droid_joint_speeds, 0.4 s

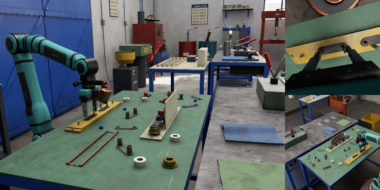R joints 11 -20 126 0 75 -16, 432 -69 46, 0 0 -100, -9 100 0, 84. Base. Camera 1164 -1110 429, -38 89 -24, 92 39 -2

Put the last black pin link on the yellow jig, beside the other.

[0.00, 0.00, 0.00, 0.00, 0.00, 0.00, 0.12, 0.000, 0.000, 0.000]
